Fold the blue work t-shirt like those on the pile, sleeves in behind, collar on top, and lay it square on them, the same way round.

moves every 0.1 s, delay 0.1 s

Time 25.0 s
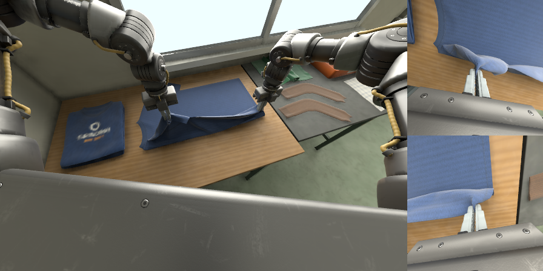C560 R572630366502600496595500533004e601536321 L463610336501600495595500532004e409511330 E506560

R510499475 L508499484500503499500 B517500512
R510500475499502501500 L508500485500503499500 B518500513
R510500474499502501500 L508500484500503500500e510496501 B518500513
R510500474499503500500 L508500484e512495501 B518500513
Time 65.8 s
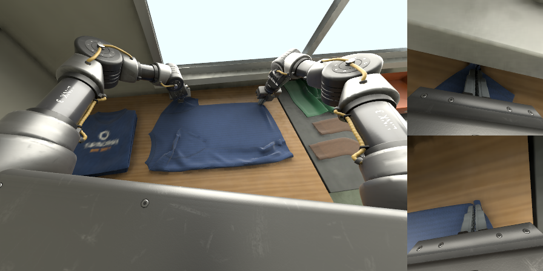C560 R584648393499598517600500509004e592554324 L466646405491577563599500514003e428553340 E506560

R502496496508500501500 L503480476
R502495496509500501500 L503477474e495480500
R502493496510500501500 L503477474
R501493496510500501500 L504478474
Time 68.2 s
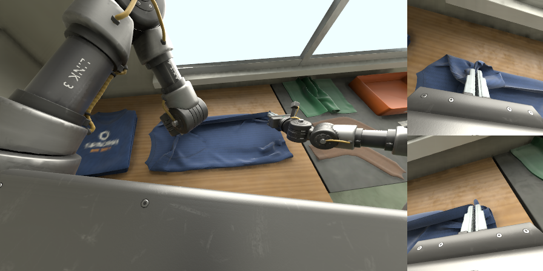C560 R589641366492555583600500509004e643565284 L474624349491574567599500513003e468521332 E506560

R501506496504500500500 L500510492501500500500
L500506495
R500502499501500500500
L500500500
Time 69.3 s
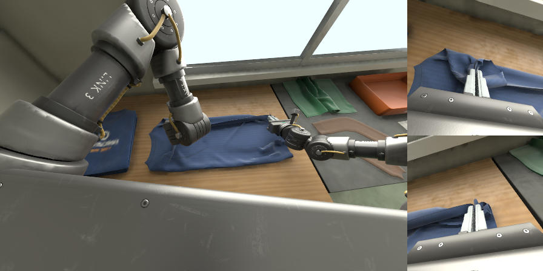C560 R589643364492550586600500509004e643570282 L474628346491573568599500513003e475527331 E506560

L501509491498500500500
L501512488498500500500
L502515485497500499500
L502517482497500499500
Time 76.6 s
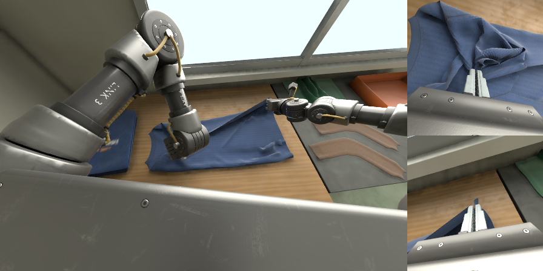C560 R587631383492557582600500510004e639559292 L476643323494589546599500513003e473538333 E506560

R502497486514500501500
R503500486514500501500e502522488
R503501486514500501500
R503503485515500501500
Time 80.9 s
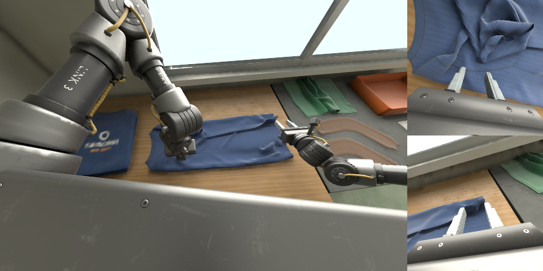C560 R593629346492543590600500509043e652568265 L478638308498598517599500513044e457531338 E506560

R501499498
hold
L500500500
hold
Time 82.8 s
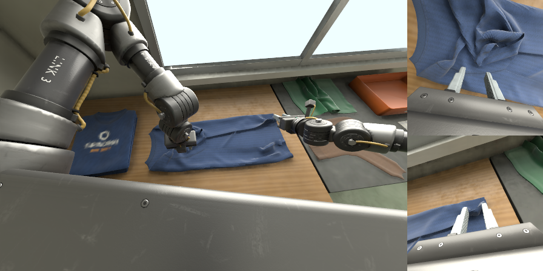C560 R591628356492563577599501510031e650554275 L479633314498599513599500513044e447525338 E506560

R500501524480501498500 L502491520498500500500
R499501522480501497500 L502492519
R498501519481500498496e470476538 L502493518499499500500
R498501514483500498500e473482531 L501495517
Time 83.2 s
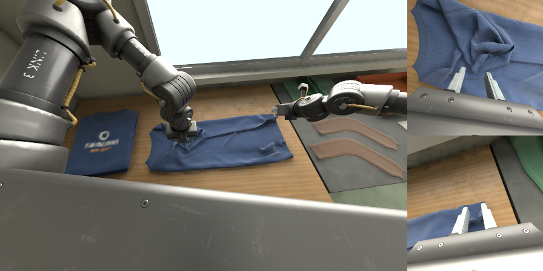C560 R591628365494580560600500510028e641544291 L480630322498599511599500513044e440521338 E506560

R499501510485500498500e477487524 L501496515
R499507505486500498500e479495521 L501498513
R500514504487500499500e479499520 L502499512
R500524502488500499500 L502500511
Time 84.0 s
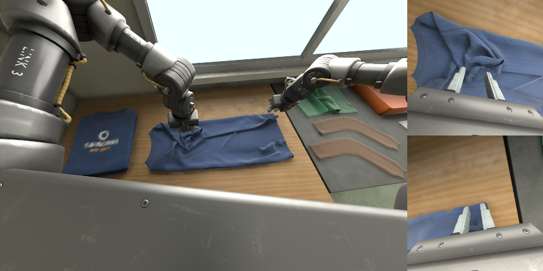C560 R590638371497596528600500510024e624541308 L481627332499599510599500514044e436520337 E506560

R501510494499500500500
R502505489
R502503485
R503503481
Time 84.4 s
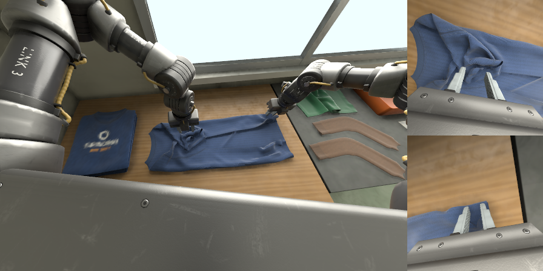C560 R590643369498597525600500510024e623544309 L481627333499599510599500514044e436520338 E506560

R502503480
R503503480
R502502480
R503502481
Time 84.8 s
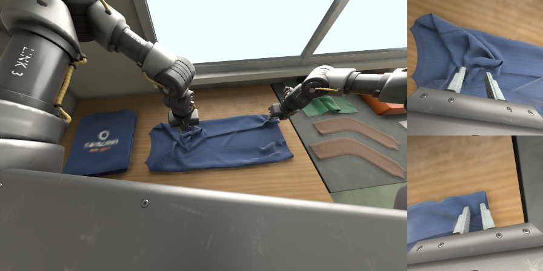C560 R591644362498597525600500510024e628544305 L481627333499599510599500514044e436520338 E506560

R502502482
R502502482
R502501482
R502501485
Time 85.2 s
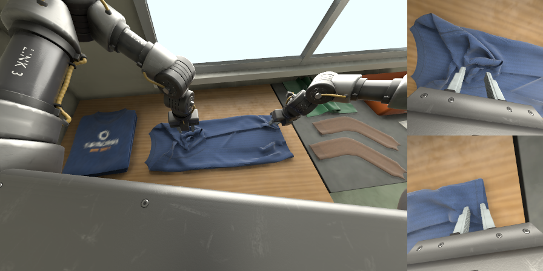C560 R592645355498597525600500510024e632545302 L481627333499599510599500514044e436520338 E506560

R501500490
R501500495
R500500498
hold
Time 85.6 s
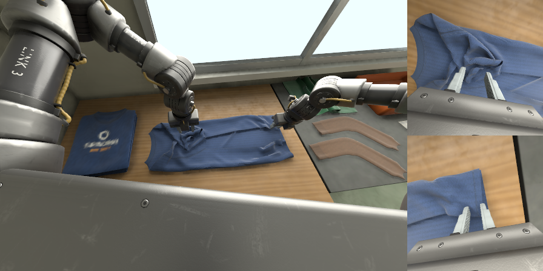C560 R593645350498597525600500510024e634545299 L481627333499599510599500514044e436520338 E506560

hold
R500498500 L502501503497500500500
R500495499 L503502507495500499494
R500491499499500500500 L505504513492500498500e493506502
R500488498498500500503 L507506517489500498490e496507502
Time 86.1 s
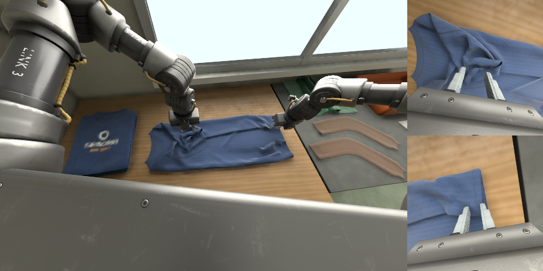C560 R593645350498597525600500510024e634545299 L481628333498600508599500514044e435521338 E506560

R500486498498500500500 L508509519487500498500
R500485497497500499500 L508511519487500498500
R501484497 L506510516490500499500
R500485496497500500506 L505511512493500499500
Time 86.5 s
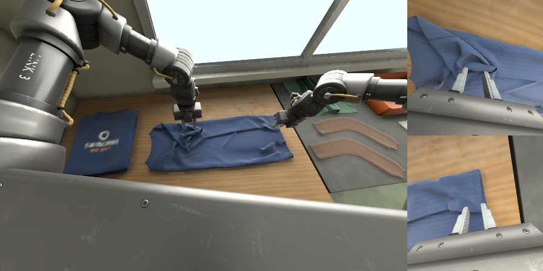C560 R593640349498597522600500510027e635541299 L484631341501600492599500514034e434525339 E506560

R500486492497500500500 L502514507
R500486489497499500503e502488497 L501517504
R500487485498498500500e503487495 L500519501
R500487482497497500500e506488492 L500520500
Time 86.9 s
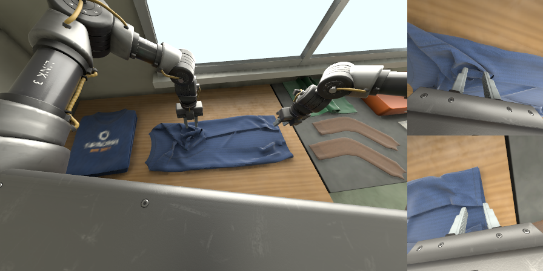C560 R593635346498598519599500510036e635538298 L485637344502599485599500514034e436531340 E506560

R500490479 L500518500
R500492480497498499506 L500513500
R500496481 L500508498
R500497482498500500500 L499504495
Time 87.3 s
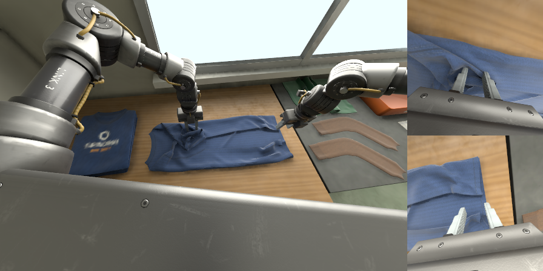C560 R593631339498599516599500513042e637534295 L486644344502599485599500514034e437536340 E506560

R500498481498500500500 L498502489
R500498480498500500506 L498501483
R500499480 L498501478
R500499480499500500500 L498502475
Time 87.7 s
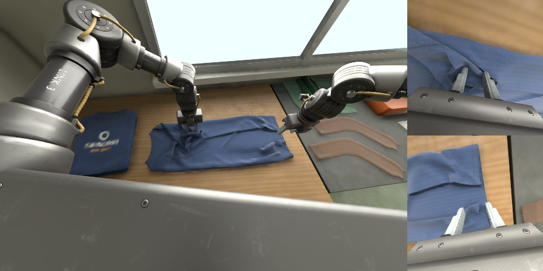C560 R593630332498599513599500513048e639534292 L485645341502599486599500514034e436537340 E506560

R500499481498500500500 L498501473
R500499481498500500504 L498501472
R500499483 L497500473
R500499484499500500500 L497501474e501499500
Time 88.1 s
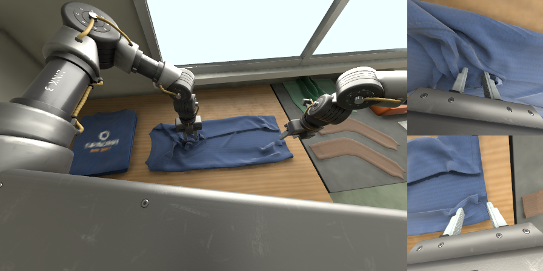C560 R594630325498599512599500513052e642534289 L484645331502599486599500514034e435538341 E506560

R500499486 L497500477e501499500
R500499489499500499500 L498500480
R500500492 L499500485
R500500495 L499501490
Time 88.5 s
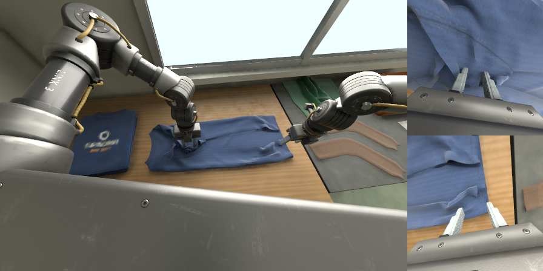C560 R594629319499599511599500513052e643534287 L483646322502599486599500514034e435538341 E506560

R500500497
hold
hold
hold
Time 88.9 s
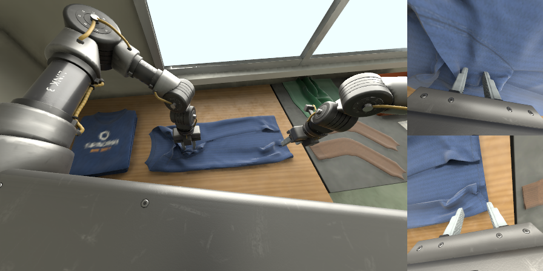C560 R594629318499599510599500513052e643534287 L483646319502599486599500514034e435539341 E506560

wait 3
L500498499
L499497498500500500494
L499496498
L499496497
L499497495
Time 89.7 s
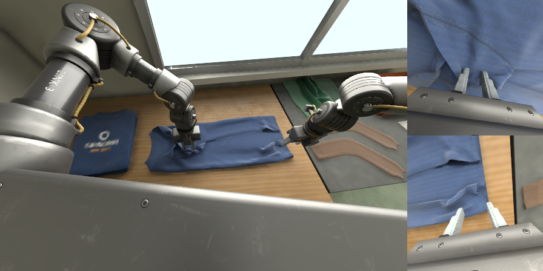C560 R594629318499599510599500513052e643534287 L483645319502599485599500514028e435538341 E506560

L498499492
L498500487
L499500483
L499500481
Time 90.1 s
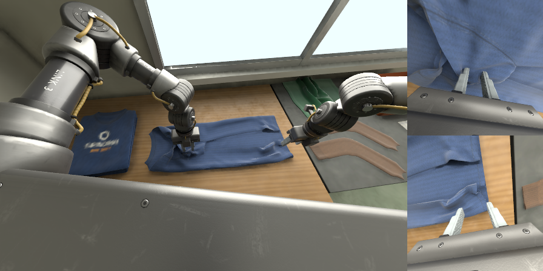C560 R594629318499599510599500513052e643534287 L483644316502599486599500514028e435538341 E506560

L499501480500501500497
L498501480
L498501481
L497500484
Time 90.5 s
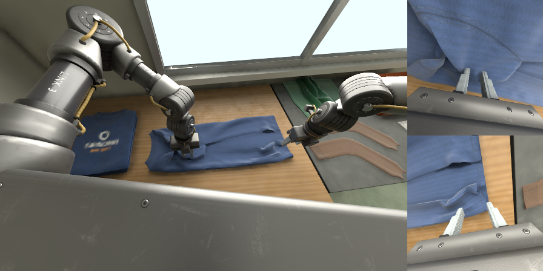C560 R594629318499599510599500513052e643534287 L482644310502599486599500513025e437539341 E506560

L497500488
L498496493e502494500
Re500496500 L498492496501500500500
L498485498502500500500
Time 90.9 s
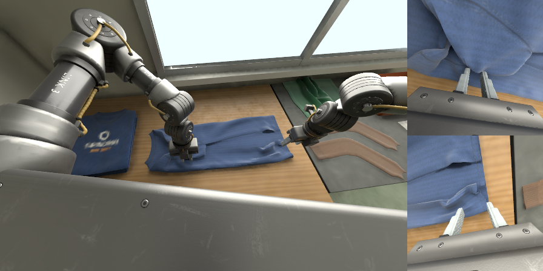C560 R594629318499599510599500513052e643534287 L481644304502599485599500513025e438540341 E506560

L497480498502500501500
L497479499503500501500
L496480500503500501500
L493483504503500500500
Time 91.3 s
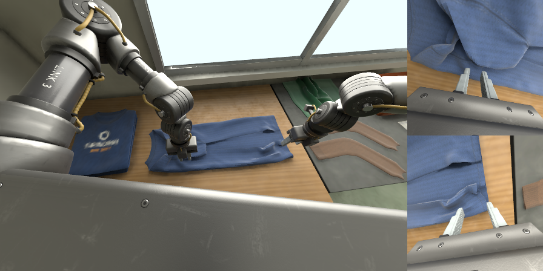C560 R594629318499599510599499513052e643533287 L480637303501599489599500513025e439533340 E506560

L489485510503500500500
L484488519503500500500
L480488527504500501500
L476488534504500501500
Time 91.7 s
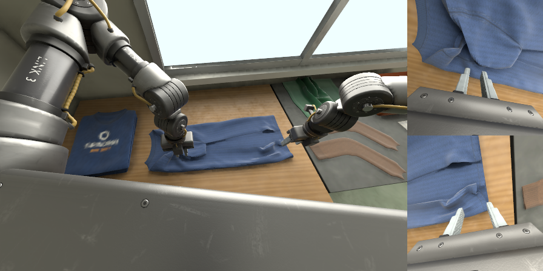C560 R594629318499599510599500513052e643533287 L477631306501600493599500513025e434526339 E506560

L475489537504500501500e464484493
L476491537e465487492
L478493533503500500500
L484494525
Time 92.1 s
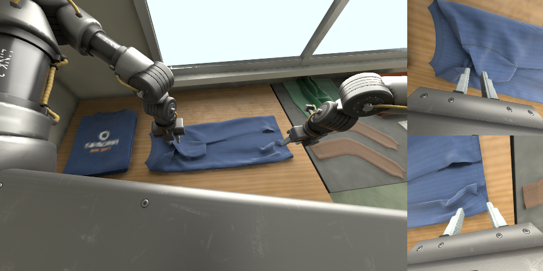C560 R594629318499599510599500513052e643533287 L467627320500600497599500513025e421521336 E506560

L489496518502500501500
L494498509
L498499504
hold
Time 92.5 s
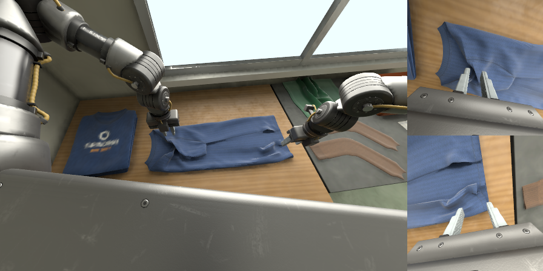C560 R594629318499599510599499513052e643533287 L463626328500600500599500513025e415519335 E506560

hold
hold
L501503502500500500511
L502506506500500500533
L504511510
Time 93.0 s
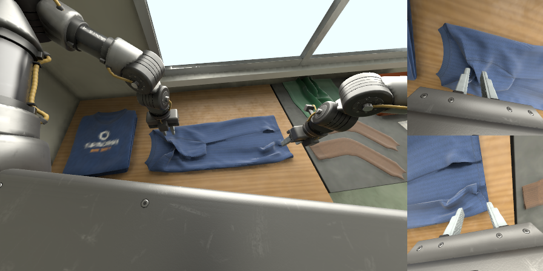C560 R594629318499599510599499513052e643533287 L463626328500600500599500513026e415519335 E506560

L505515514500500500539
L506519516e503521506
L506520517501500499520e503521505
L505520514e503520504
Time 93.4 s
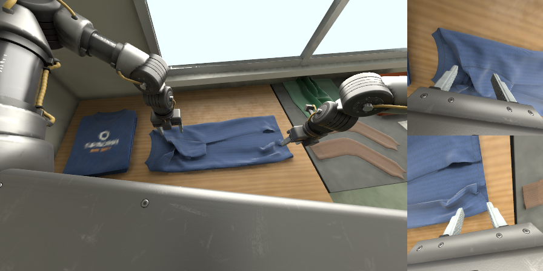C560 R594629318499599510599500513052e643533287 L464631333499600500599501513080e416524336 E506560

L503520510e501521504
L501519506500500500500e498526503
L500519502e497525503
L500520501
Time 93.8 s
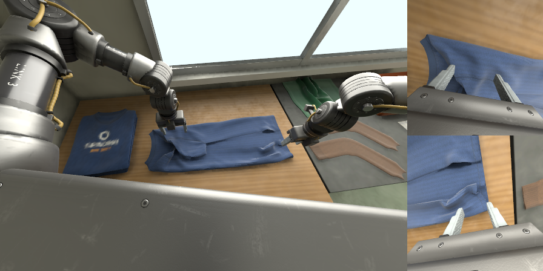C560 R594629318499599510599500513052e643533287 L466638337500600500599500513089e416533338 E506560

L500518501
L500517500
L500511501
L499506502
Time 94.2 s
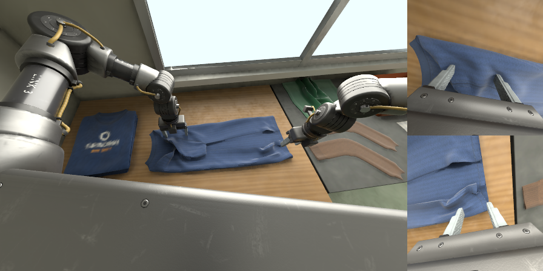C560 R594631318499599510599499513052e643534288 L466647338500600500599500513089e417541339 E506560

L499502504
L498501507
L498501510
L498501512
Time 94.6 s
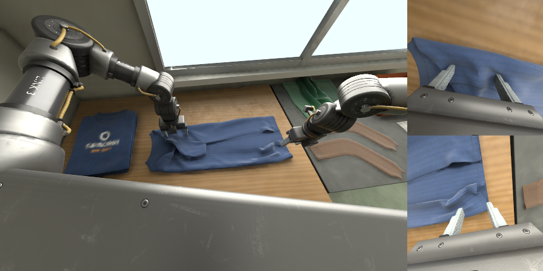C560 R594630318499599510599500513052e643534288 L465649339500600500599500513089e416542339 E506560

L498501514
L497500515
L497500515
L497501515
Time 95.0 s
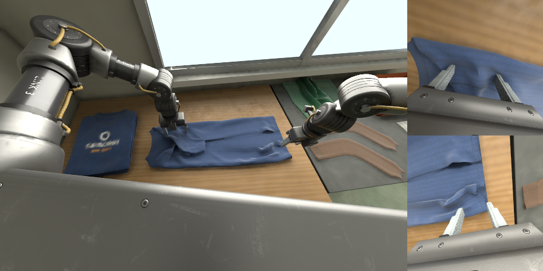C560 R594630318499599510599500513052e643534288 L465649344501600500599500513089e416542339 E506560

L497501515
L497501513
L497500511
L498501508
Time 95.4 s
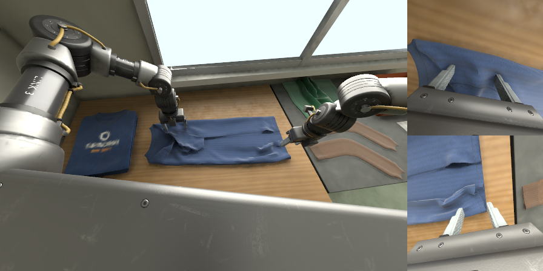C560 R594630318499599510599500513052e643534288 L464649349501600500599499513089e416542339 E506560

L499501505
L499501503
hold
hold
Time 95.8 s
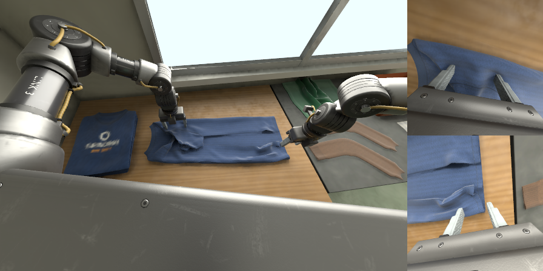C560 R594630318499599510599500513052e643534288 L463649352500600500599500513089e416542339 E506560

hold
R497500500500500501500
R493500500
R486500499499500502500
R479500498499500502494
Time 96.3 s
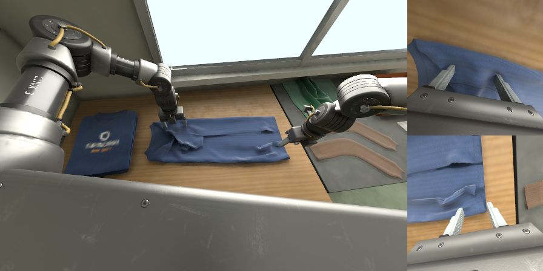C560 R592630318498599510599501513052e643534288 L463649352500600500599500513089e415542339 E506560

R472501498499499503500
R466501498499499503490
R460501497498499504500
R456501497498500504495e473501529
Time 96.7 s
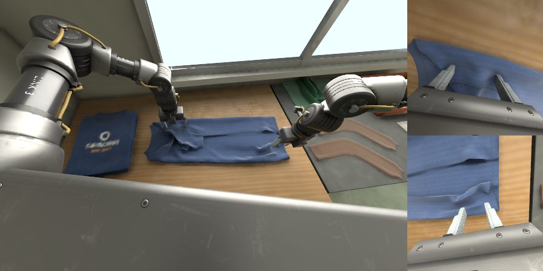C560 R581631317494599509599504514042e638534294 L463649352500600500599500513089e415542339 E506560

R451501496498500505500e468501531
R447502496498500506494e466502531
R444502496497499506500
R441502496497499506495 L500501500
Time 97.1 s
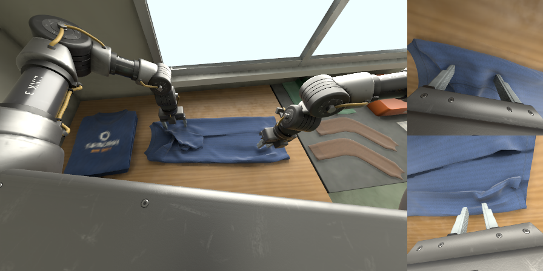C560 R562631315488599506598511514031e627535306 L463649352500600500599500513089e416542339 E506560

R439502495498499506500
R438502495498500507494
R436503495498500507500e453511525
R437503496497500507495e452509522
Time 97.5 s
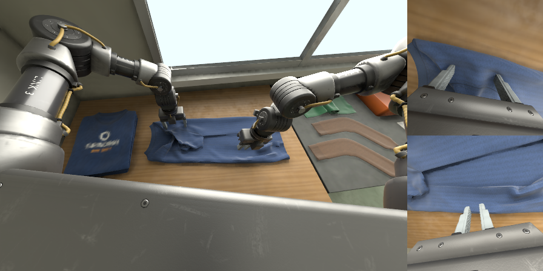C560 R539632313480598502597520514020e610538317 L463649352500600500599500513089e416542339 E506560

R437503495497500507500
R437503495498500507495
R439503495498500507500
R441503496498499507500
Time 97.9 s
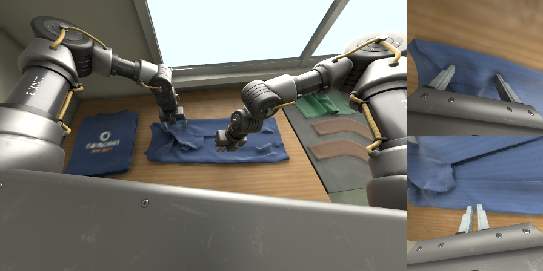C560 R515634311472596499595528514010e592543325 L463649352500600500599500513089e416543339 E506560

R444503496498500507500
R447504497498500506500e462513505
R450504496498500506500e464513503
R455504497499500505490e468511502
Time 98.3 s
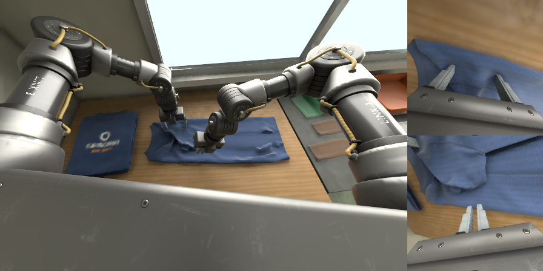C560 R493635310464593496592536513010e576549328 L463649352500600500599500513089e416543339 E506560

R460504497499500505500
R465504499499500505500
R472505499499500504500
R478506499500500503500
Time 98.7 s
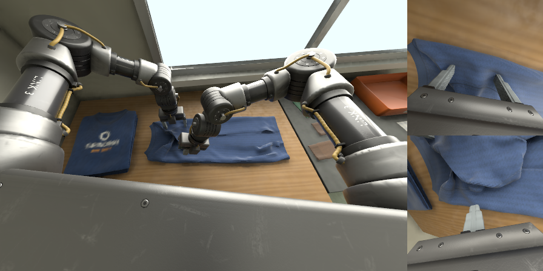C560 R478637309458591494590542512000e565553328 L463648352501600500599499513089e416542339 E506560

R483507500500500503500
R486510500500500503500
R489514501
R490517500500500502500
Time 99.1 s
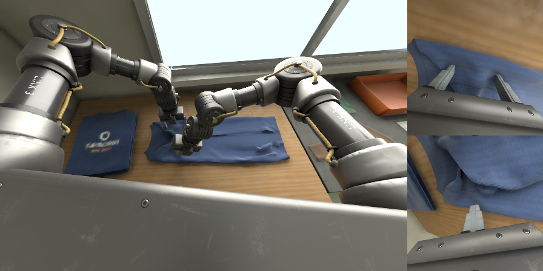C560 R472639309455589494588545512000e560558327 L463648352501600500599499513089e416542339 E506560

R491518500500500502500
R492517500
R494514501500500501500
R496510500
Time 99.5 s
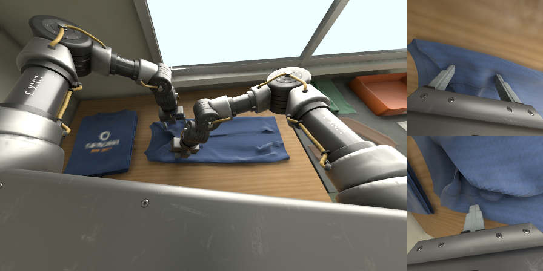C560 R468647309453588494587547512000e558564326 L463648352500600500599500513089e416542339 E506560

hold
R500501498
R501500496
R501501494
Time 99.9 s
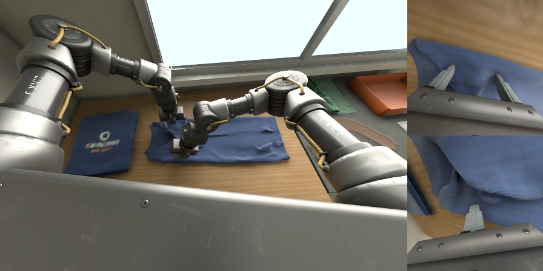C560 R468648308453588494587547512000e557566326 L463648352500600500599500513089e416542339 E506560

R501501492
R501501491
R501500490
R501500489
